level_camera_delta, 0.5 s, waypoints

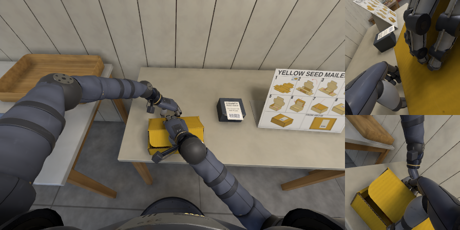R -10 569 299, -9 97 24, -35 -25 90, 96, tips 17 -11 122, 21 105 124, 4 106 125, -13 107 121, -28 103 103. L -10 653 431, 2 99 -13, -99 0 -15, 42, tips 14 -19 125, 21 -76 126, 4 -75 126, -12 -76 121, -27 -78 109. Base. Head 0 55. Camera 698, 0 82 57, 100 0 0

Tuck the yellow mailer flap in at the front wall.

R500518523483499493491t495503501i500486503m500500500r500499501l500502500 L501501500499500500499t501500499i501501499m500500500r500500500l500500500 B500500500
